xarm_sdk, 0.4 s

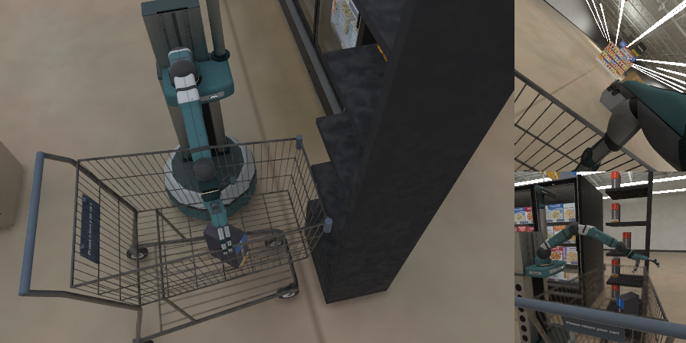R 854 46 958, 31 1 -95, 95 4 31, 96, tips 15 -36 106, 22 129 107, 4 131 108. Camera 1494 83 2229, -57 8 -82, 20 98 -5
arm.set_servo_cartesian([854.4, 45.7, 957.9, 161.9, 0.1, 92.2])
arm.set_gripper_position(850)
arm.move_thumb(15.0, -36.2, 106.2)
arm.move_index(21.5, 129.4, 107.3)
arm.move_middle(4.3, 130.5, 108.0)

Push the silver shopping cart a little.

arm.set_servo_cartesian([803.4, 41.6, 1019.7, 159.2, 0.2, 92.3])
arm.move_thumb(14.9, -36.0, 106.3)
arm.move_index(21.4, 129.3, 107.4)
arm.move_middle(4.3, 130.6, 107.9)
